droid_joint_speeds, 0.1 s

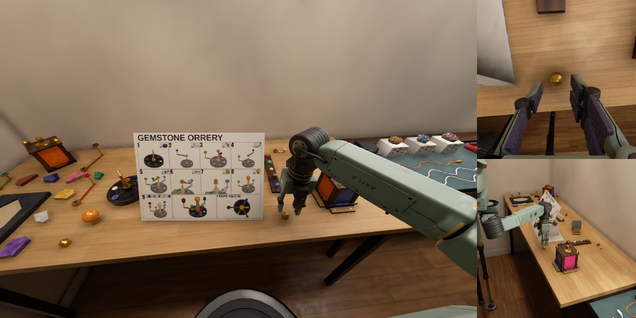R joints 86 105 -77 126 -71 91 37, 574 -125 64, 0 0 -100, 10 -99 0, 42. Torso joints 592. Base. Camera 242 9 514, 78 8 -62, 10 -99 0

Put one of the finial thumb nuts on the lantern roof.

[0.00, -0.09, -0.21, 0.09, -0.20, -0.13, 0.04, 0.65, 0.000, 0.000, 0.000, 0.00]
